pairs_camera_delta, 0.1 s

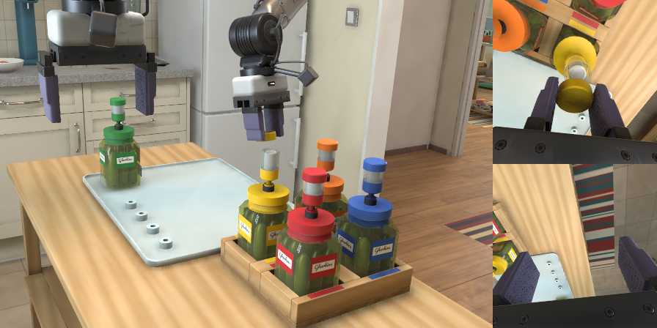R -167 -67 618, -4 95 32, -87 12 -47, 94. L 34 -59 987, 10 98 17, -72 19 -67, 39. Base. Camera 1330, 4 -95 -32

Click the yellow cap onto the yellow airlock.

R: position x=+0 y=+0 z=+0 | L: position x=+7 y=+7 z=-7 rotation rx=-0.2 ry=+0.1 rz=-0.3 grip=-38
